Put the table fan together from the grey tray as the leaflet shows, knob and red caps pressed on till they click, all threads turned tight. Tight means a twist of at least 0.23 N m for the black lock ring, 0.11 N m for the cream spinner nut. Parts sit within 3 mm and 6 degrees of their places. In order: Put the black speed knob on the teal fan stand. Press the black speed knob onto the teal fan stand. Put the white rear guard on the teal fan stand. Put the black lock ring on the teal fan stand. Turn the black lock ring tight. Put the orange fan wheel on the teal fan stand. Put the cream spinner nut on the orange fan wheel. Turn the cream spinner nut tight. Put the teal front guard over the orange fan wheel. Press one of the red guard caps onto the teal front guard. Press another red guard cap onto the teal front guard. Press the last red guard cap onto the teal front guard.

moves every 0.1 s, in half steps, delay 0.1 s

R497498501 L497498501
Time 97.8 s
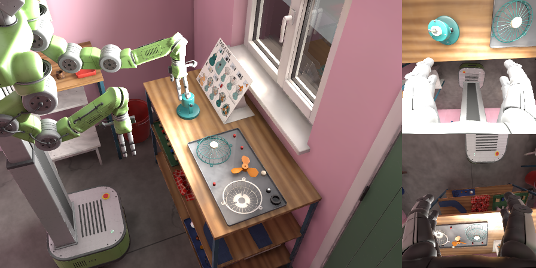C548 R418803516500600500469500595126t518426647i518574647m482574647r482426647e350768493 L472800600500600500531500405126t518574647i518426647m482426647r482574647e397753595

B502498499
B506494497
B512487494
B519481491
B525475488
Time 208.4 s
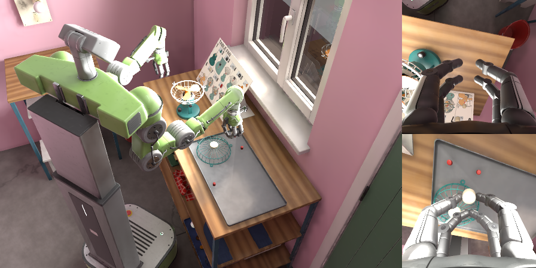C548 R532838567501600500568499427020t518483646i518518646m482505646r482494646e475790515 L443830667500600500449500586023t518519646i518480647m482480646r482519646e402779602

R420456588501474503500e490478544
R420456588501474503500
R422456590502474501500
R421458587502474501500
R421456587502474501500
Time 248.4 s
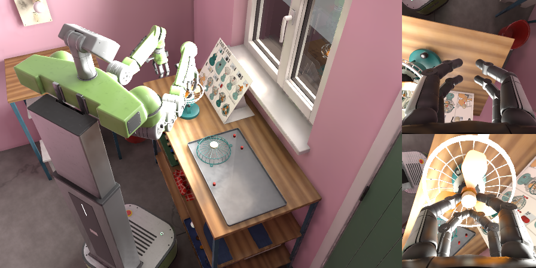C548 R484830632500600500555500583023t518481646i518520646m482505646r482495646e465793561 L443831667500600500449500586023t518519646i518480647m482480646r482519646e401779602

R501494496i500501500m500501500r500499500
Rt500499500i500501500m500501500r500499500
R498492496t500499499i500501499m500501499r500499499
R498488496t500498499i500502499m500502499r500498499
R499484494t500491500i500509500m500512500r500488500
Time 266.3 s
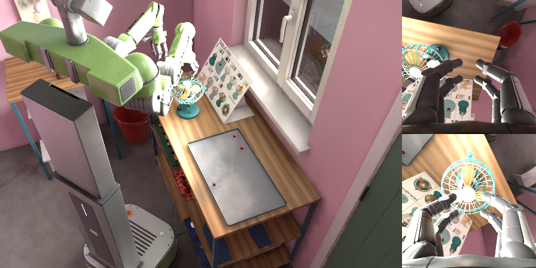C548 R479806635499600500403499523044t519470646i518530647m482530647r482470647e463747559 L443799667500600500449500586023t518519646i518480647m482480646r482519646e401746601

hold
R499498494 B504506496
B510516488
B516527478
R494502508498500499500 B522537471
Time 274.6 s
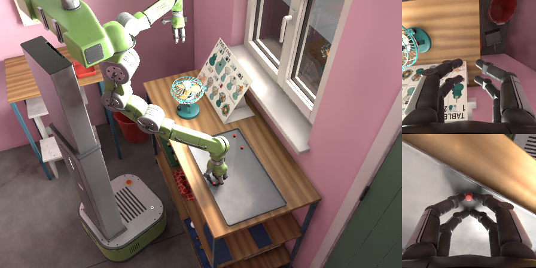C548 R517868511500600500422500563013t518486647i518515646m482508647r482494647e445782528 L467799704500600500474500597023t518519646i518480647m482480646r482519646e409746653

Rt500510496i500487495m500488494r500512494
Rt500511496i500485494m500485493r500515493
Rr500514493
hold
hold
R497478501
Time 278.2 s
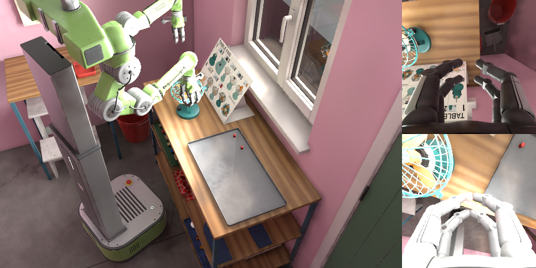C548 R480821601501600500580499440008t518489646i518513646m482507646r482496646e430771543 L466799704500600500474500597023t518519646i518480647m482480646r482519646e409745653

R449500536501454503500
R466500521502470501500
R482500509502486501500
R493498503502496501500
hold
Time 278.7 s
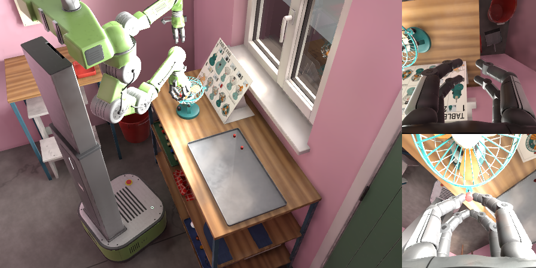C548 R471821608500600500595499468008t518489646i518513646m482507646r482496646e429770543 L467799704500600500474500597023t518519646i518480647m482480646r482519646e409745653

R499500497
R499500497500500500500
hold
R498502499
R499514494
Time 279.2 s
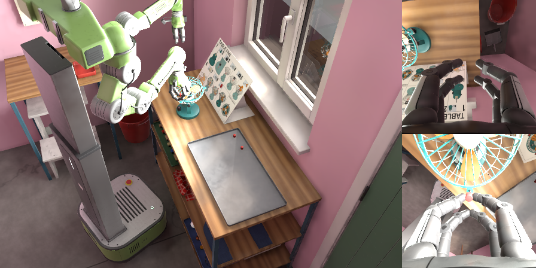C548 R471821608500600500595500469008t518489646i518513646m482507646r482496646e429770544 L467799704500600500474500597023t518519646i518480647m482480646r482519646e409745653

R501528491
R500530493
R499526497
R499522497
R498518499
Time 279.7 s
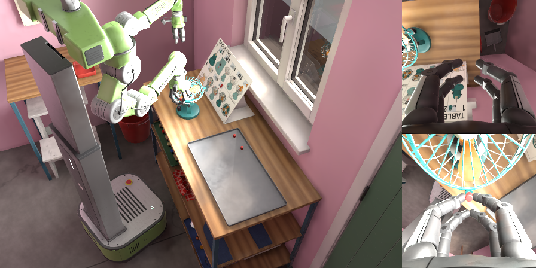C548 R471828607500600500595500469008t518489646i518513646m482507646r482496646e429773543 L467799704500600500474500597023t518519646i518480647m482480646r482519646e409745653

R498510499
hold
hold
R499506497t500517492i500475487m500476486r500524485
R499512497t501527484i500462475m500463473r500536472
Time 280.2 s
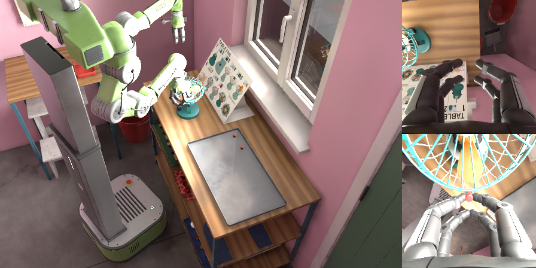C548 R471830607500600500595500469008t518489646i518513646m482506646r482496646e429774542 L466799704500600500474500597023t518519646i518480647m482480646r482519646e409745653

R498516499t501530481i500459471m500459468r500540467
R498518496i500460472
R499516497t500529482i500460473
hold
R499510497t500529482
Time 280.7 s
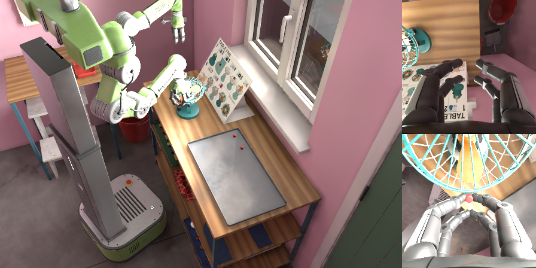C548 R471831607501600501595500469006t518490645i518512644m482505645r482496645e429775542 L466798704500600500474500597023t518519646i518480647m482480646r482519646e409745653

R499504497
R499500497
R499496497
hold
hold
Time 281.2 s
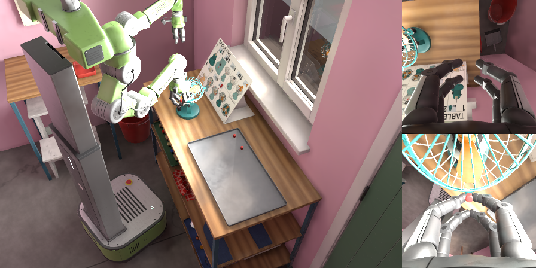C548 R471831607500600500595500469006t518490645i518512645m482505645r482496645e429775542 L467799704500600500474500597023t518519646i518480647m482480646r482519646e409745653

R498492499t500527484i500462475m500463472r500537472
R498486499t500521489i500469483m500470480r500530480
R498482499t500515493i500477489m500477487r500522487
R498480499t500512495i500481492m500482491r500518491
Rt500510496i500485493m500486493r500514493
R498486496t500508496i500487494m500488494r500512494
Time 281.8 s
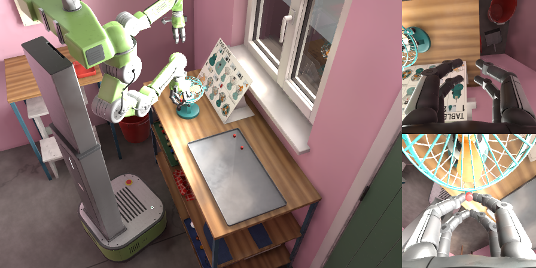C548 R471829608500600499595500469008t519489646i518512646m482506646r482496646e429774543 L467799705500600500474500597023t518519646i518480647m482480646r482519646e409745653

Rt500508497i500489495m500490495r500511495
R498490496t500507497i500491496m500491496r500509496
Rt500507497i500492496m500492496r500508496
Ri500492497m500492497r500507497
Rt500505498i500494498
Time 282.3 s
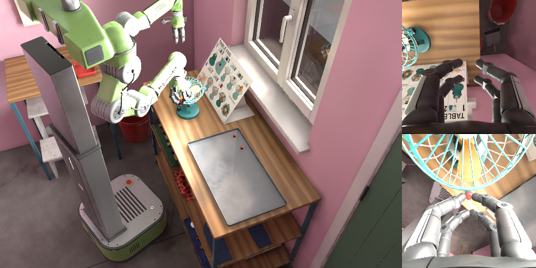C548 R471828607500600500595500469006t519489646i518511645m482507646r482495646e429773543 L467798704500600500474500597023t518519646i518480647m482480646r482519646e409745653

Rt500501500i500497499
Rt500499501i500498500m500495498r500505498
Rt500494501i500504501m500502499r500497499
Rt500489502i500509502m500510500r500488500
Rt500489502i500510502m500512500r500486500
Rt500492501i500509502m500510501
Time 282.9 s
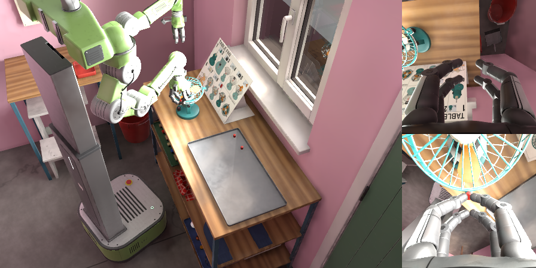C548 R471827607500600500595500469012t519486646i518514646m482511646r482489646e429773543 L467799704500600500474500597023t518519646i518480647m482480646r482519646e409745653

Ri500504501
Rt500499500
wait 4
R499500497
hold
hold
R498496496
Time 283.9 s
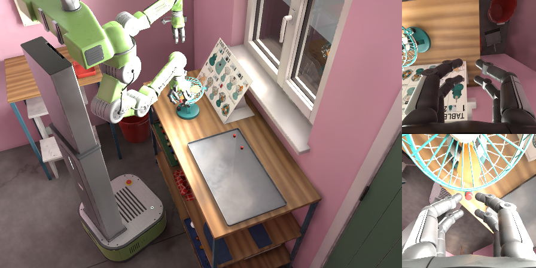C548 R471828607500600500595500469023t519481647i518519647m482519647r482481646e429773543 L467799704500600500474500597023t518519646i518480647m482480646r482519646e409745653

R499482494
R504464491500506500500t500501500i500499500m500499500r500502500
R531448483500528500500t500504499i500494498m500494498r500505499
R561444474500550500500t500501500i500499500m500499500r500501500
R585474468500548500500
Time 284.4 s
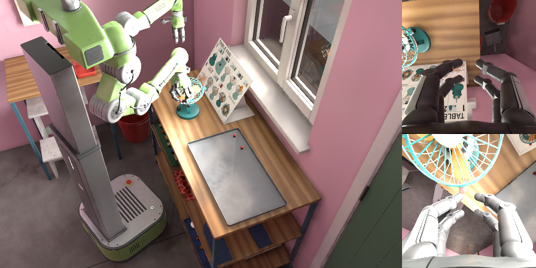C548 R478817603500600501587500450017t519483646i518516646m482516646r482483646e431769543 L466798704500600500474500597023t518519646i518480647m482480646r482519646e409745653

R596516466498536499500r500499501
R596548466498524499500i500501500
R593566467498516499500
R590572467499514497500
R587570468502514497500
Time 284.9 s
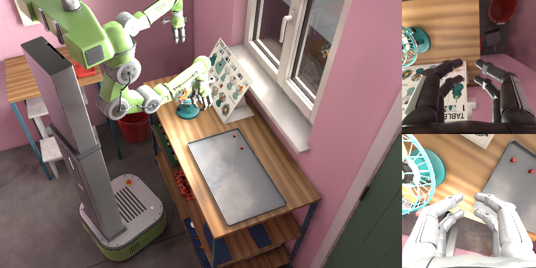C548 R501828595499600499573500432020t519482646i518518647m482517646r482482647e440772548 L467799704500600500474500597023t518519646i518480647m482480646r482519646e409745653

R587570468502512497500
R590572467499512497500
R589572469499512497500
R585568471502512497500
R574558473502512497500
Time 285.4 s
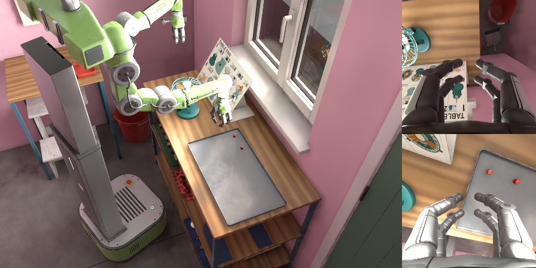C548 R526848587498600499564500423020t519482646i518518647m482517646r482482647e457776551 L467799704500600500474500597023t518519646i518480647m482480646r482519646e409745653

R559546477501510496500
R541532487501506496500
R523520491
R508510496
R501502498
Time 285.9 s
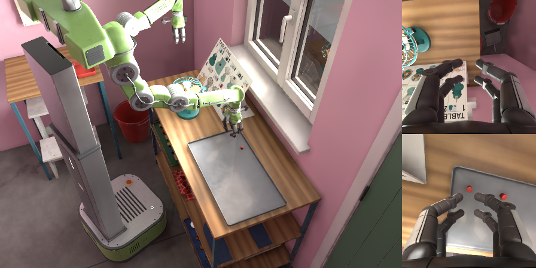C548 R539858582499600500559500419020t519482646i518518647m482517646r482482647e470775553 L467799704500600500474500597023t518519646i518480647m482480646r482519646e409745653

hold
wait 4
R497498501
hold
hold
hold
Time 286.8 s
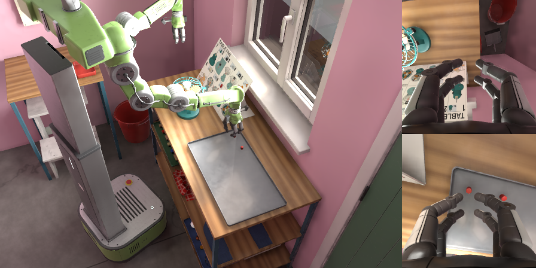C548 R540858582500600500559500419020t519482646i518518647m482517646r482482647e470775553 L467799704500600500474500597023t518519646i518480647m482480646r482519646e409745653

R496508502500514500500
R496520502500526500500
R494532501500524500500
R494538501501518498500
R496532499
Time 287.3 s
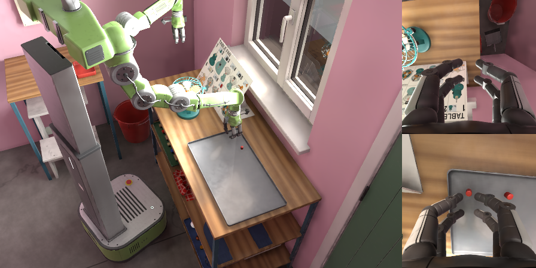C548 R539865583500600500545500411020t519482646i518518647m482517646r482482647e472776554 L467799704500600500474500597023t518519646i518480647m482480646r482519646e409745653

R498522499
R497510501500500500500
hold
R497498498
Rt500503500i500497500m500497500r500503500
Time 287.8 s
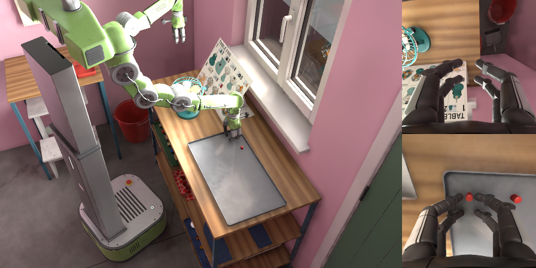C548 R539868583500600500544500410020t519482646i518518647m482517646r482482647e473776555 L467799704500600500474500597023t518519646i518480647m482480646r482519646e409745653

Rt500505500i500495500m500495500r500505500
Rr500506500
Rt500505500i500495500m500495500r500506500
Rt499500500i500499500m500495500r500506500
Rm500495500r500506500
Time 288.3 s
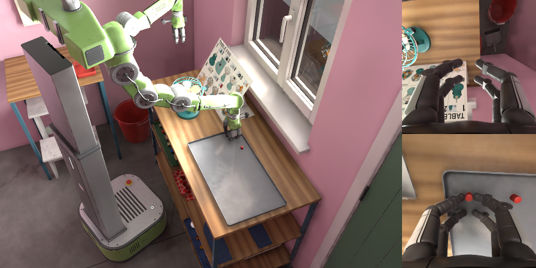C548 R539868583500600500544500410012t518487647i518514647m482511647r482489647e473777555 L467799704500600500474500597023t518519646i518480647m482480646r482519646e409745653

Rt500499500m500495500r500506500
Rm500495500r500505500
Rt501503499i500496499m500498499r500503499
Rt500507497i500490496m500493496r500508495
Rt500510496i500485494m500488493r500513493
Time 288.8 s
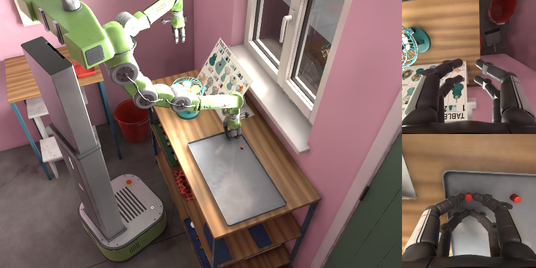C548 R539868583500600500544500410011t519487647i518513647m482507646r482494647e473777555 L467799704500600500474500597023t518519646i518480647m482480646r482519646e409745653

Rt500511495i500485493m500486493r500514492
Rt500510496r500513493
Ri500486494
hold
hold
R497478501 L489490495
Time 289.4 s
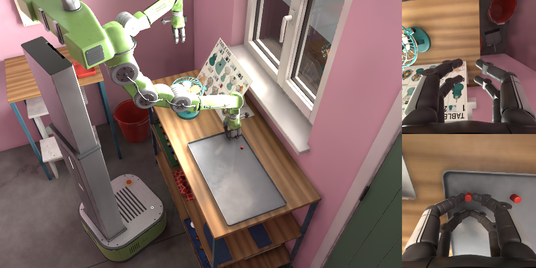C548 R539868583500600500544500410009t518487646i518512646m482506646r482495646e473777555 L467799704500600500474500597023t518519646i518480647m482480646r482519646e409745653

R493456503500502500500 L480480494
R475434519500510500500 L472472491
R454422536500520500500 L466468489
R439414550500528500500 L470474491
R432412560499532502500 L479482495
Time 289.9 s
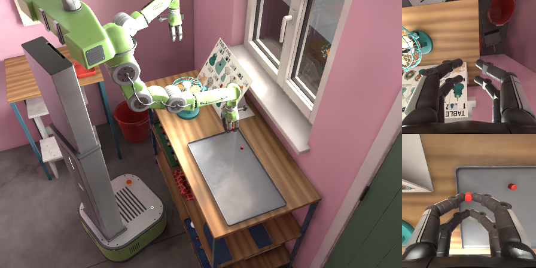C548 R533853588501600500534500406009t518487646i518512646m482506646r482495646e462777554 L461792702501600501474500597023t518519646i518480647m482480646r482519646e404745650

R429414565499534502500 L489492498
R429414565501536503500
R430414564501536503500
R427414564501534503500
R426414563499534502500
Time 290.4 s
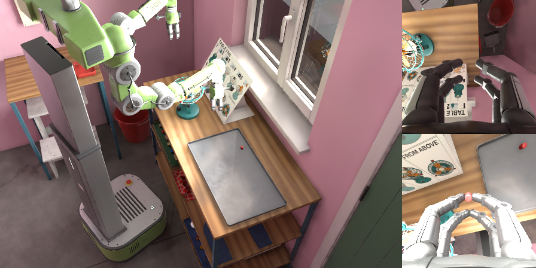C548 R514830606501600501502501400009t518487646i518512646m482506646r482495646e452774558 L460791702500600500474500597023t518519646i518480647m482480646r482519646e404744650

R427412564499534502500
R426414566499534504500
R425418567501536503500
R419434573499536502500
R414454577499536502500e482468544
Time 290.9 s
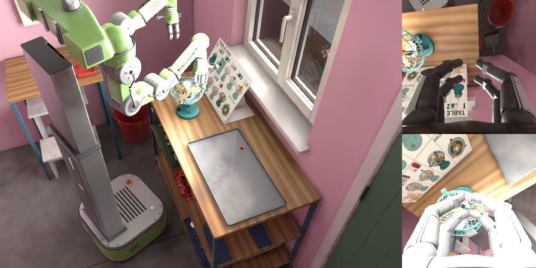C548 R494807624501600500470501405009t518487646i518512646m482506646r482495646e447765566 L459791702500600500474500597023t518519646i518480647m482480646r482519646e404744650

R408476582501536503500e477478545
R406500581502536501500
R410532574502536501500
R422554568502536501500
R437566554502530501500 L499498497
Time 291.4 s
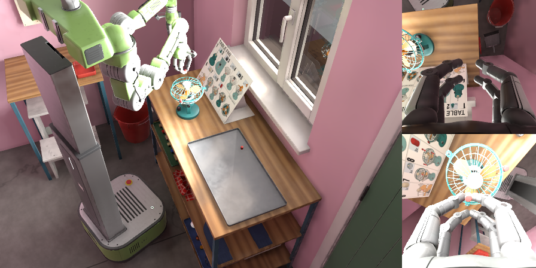C548 R470808646501600499439500421009t518487646i518512646m482506646r482495646e440767579 L459791702500600500474500597023t518519646i518480647m482480646r482519646e404744650

R453562541502524501500
R469546525503518499500
R482530512504510501500
R491514503503504502500
R498504499502502501500
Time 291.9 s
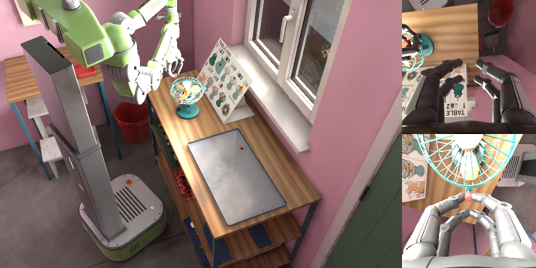C548 R460821655500600499426500432009t518487646i518512646m482506646r482495646e438772582 L459791702500600500474500597023t518519646i518480647m482480646r482519646e404744650

R501500498
hold
R499498497
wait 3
R501498496
hold
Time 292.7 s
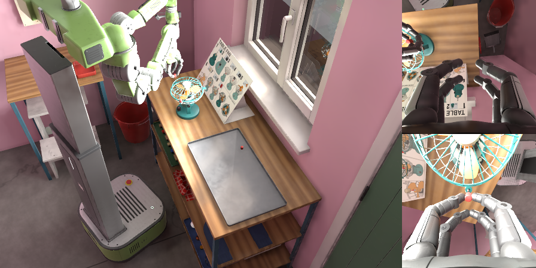C548 R460821655500600500426500433009t518487646i518512646m482506646r482495646e438772582 L459791702500600500474500597023t518519646i518480647m482480646r482519646e404744650

R501498496
hold
hold
R499516497
R501530498
R501532498
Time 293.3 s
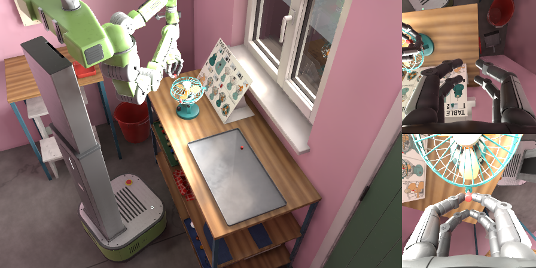C548 R460822655500600500426500433009t518487646i518512646m482506646r482495646e438773582 L459791702500600500474500597023t518519646i518480647m482480646r482519646e404744650

R499526497
R498522496
R498518496
hold
hold
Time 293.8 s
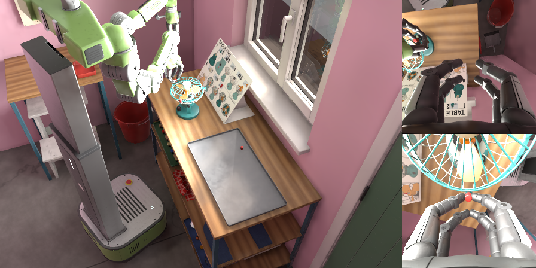C548 R460830655500600500426500433008t518487646i518512646m482506646r482495646e438776581 L459791702500600500474500597023t518519646i518480647m482480646r482519646e404744650

R501502496
hold
Rt500513494i501482492m500483491r500517491
R499506497t500523488i501469482m500470481r500530480
R499512497t500531481i501459471m500460469r500539468
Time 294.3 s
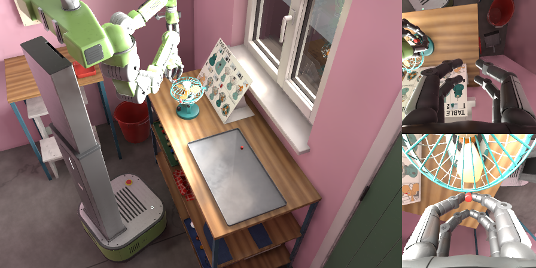C548 R460830655500600500426500433008t518488646i518512646m482506645r482496646e438776581 L459791702500600500474500597023t518519646i518480647m482480646r482519646e404744650

R501516496r500539468
R501518496500500500500t500529482i501459471
R501518496i501459472
R501516496i501459473
R501510496
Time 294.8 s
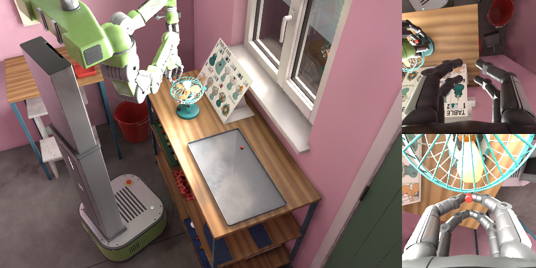C548 R460831655501600500426501433006t518489645i518511645m482505645r482496645e438776582 L459791702500600500474500597023t518519646i518480647m482480646r482519646e404744650

R499506494
R499500494i500459472
R499496494
hold
hold
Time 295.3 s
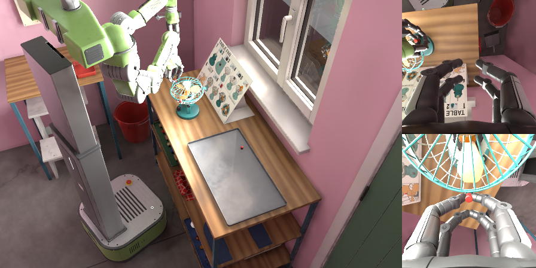C548 R460831655500600500426500433006t518489645i518511645m482505645r482496645e437776581 L459791702500600500474500597023t518519646i518480647m482480646r482519646e404744650

hold
hold
R501492496t500524486i500464477m500467477r500533476
R501486496t500518491i500472485m500474485r500526484
R499482497t500513495i500479490m500481490r500519490
R499480497t500510496i500482492m500485492r500515492
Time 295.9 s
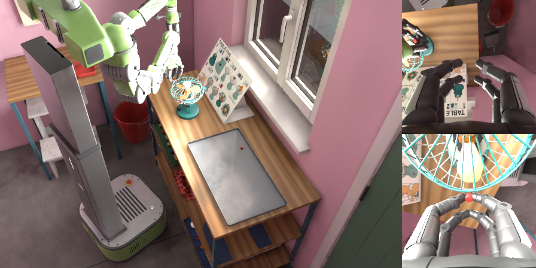C548 R460830655500600500426500433007t519488646i518512646m482506645r482496645e437776581 L460791702500600500474500597023t518519646i518480647m482480646r482519646e404744650

Rt500509497i500485494m500488494r500513494
Rt500508497i500487495m500490496r500511495
Rt500507497i500489495m500491496r500509496
Rt500506497i500490495m500492496r500508496
R497490501i500491496m500493497r500507497
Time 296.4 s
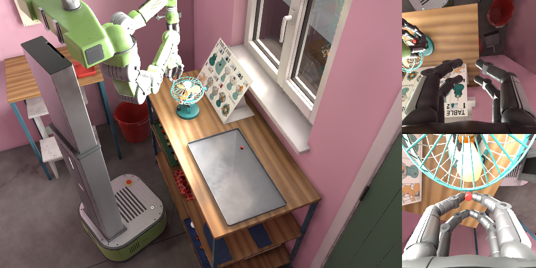C548 R460828655500600500426500433009t519487647i518512646m482507646r482495646e438775581 L459791702500600500474500597023t518519646i518480647m482480646r482519646e404744650

Rt499505498
R501502496i500496499r500507497
Rm500494497r500506497
Rt500498501i500499500m500497499r500502499
Rt500493502i500506501m500505500r500494500
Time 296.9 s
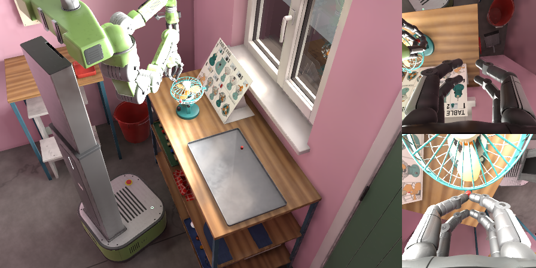C548 R460827655500600500426500433000t518492644i518508645m482507646r482495646e438775582 L459791702500600500474500597023t518519646i518480647m482480646r482519646e404744650

Rt500489502i500510502m500511501r500487501
Ri500511502m500512501r500487501
hold
Rt500498500m500504500
Ri500501500
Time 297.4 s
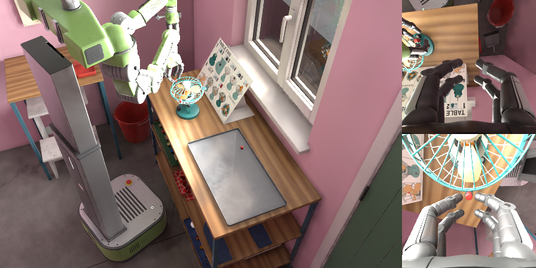C548 R461828655500600500426500433022t518481646i518519647m482519647r482481647e438775582 L459791702500600500474500597023t518519646i518480647m482480646r482519646e404744650

hold
hold
R497480501
R496456502i500499500r500502499
R501426496t500504499i500494498m500494499r500507498
R512410482t500501500i500499500m500499500r500501500
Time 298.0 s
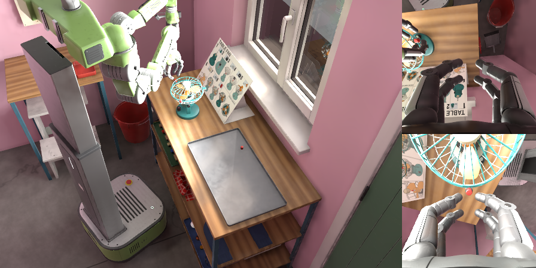C548 R460818655500600500426500433021t518482646i518518647m482518646r482483646e438772582 L459791702500600500474500597023t518519646i518480647m482480646r482519646e404744650

R543434454500498500500t500503499i500494498m500495498r500505498
R573470424t500499501i500502501m500502501r500498501
R586492409497498501500m500502501
R590500407497498501500r500497501
R589506408m500501500
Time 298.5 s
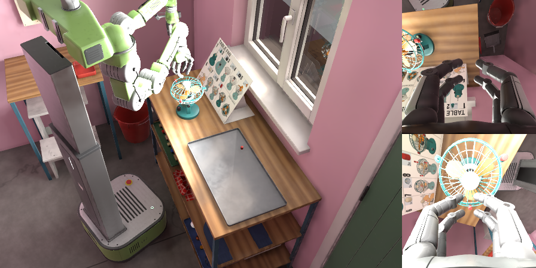C548 R476809639500600501427501432019t518482647i518517647m482517647r482483647e442769574 L459791702500600500474500597023t518519646i518480647m482480646r482519646e404744650

R588512410498498499500
R585522410498496499500
R584532412
R582544415
R578554418498498499500
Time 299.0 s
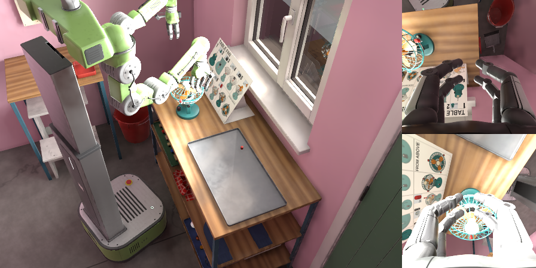C548 R502817613500600501429500430020t518482647i518518647m482518647r482482647e449773560 L459791702500600500474500597023t518519646i518480647m482480646r482519646e404744650

R576562421
R573566424
R573566424499498497500
R572566423
R572568423501498498500
